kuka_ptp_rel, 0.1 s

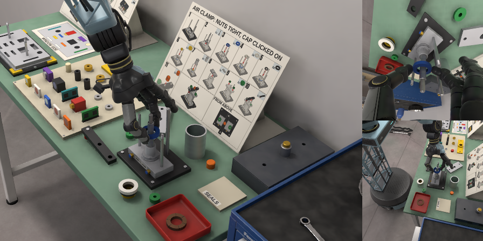R joints 48 37 44 126 -85 41 30, 622 -189 125, 21 -34 -92, 84 54 0, 44, tips 0 -36 176, 30 95 176, 0 31 178, -30 98 176. Torso joints 570. Base. Camera -7 -1116 981, 50 63 -60, 80 -60 4

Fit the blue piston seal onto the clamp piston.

PTP_REL {A1 -0.34, A2 0.71, A3 -0.43, A4 -0.01, A5 -1.11, A6 0.05, A7 0.99}
GRIP(29.0)
